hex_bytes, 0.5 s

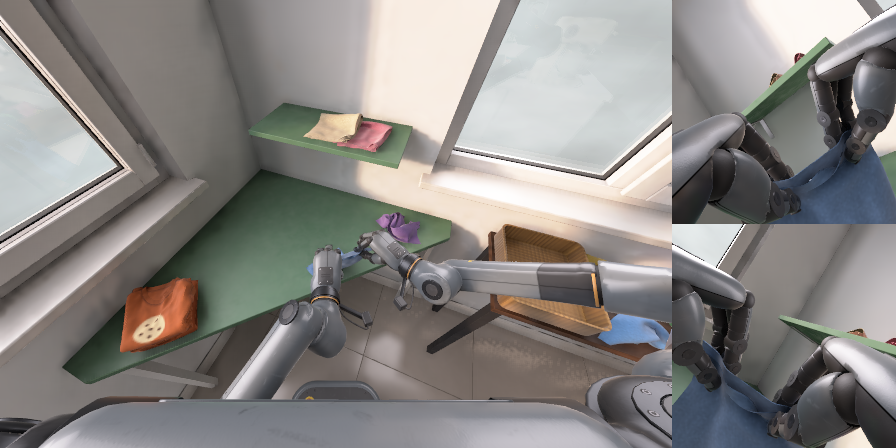R 69 535 347, -51 75 43, -43 -65 62, 0, tips 16 36 125, 24 51 125, 6 50 125, -13 48 121. L -4 535 319, 5 74 67, 5 67 -74, 0, tips 16 -36 125, 24 -50 125, 6 -52 126, -13 -48 121. Base. Head 0 50. Camera 1522, 0 77 64, 100 0 0

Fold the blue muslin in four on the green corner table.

82B974595A0D85C8B7FFF8008008008008008008008008008008008008B76455D360187D74BFFF800800800800800800800800800800800800800800800800800
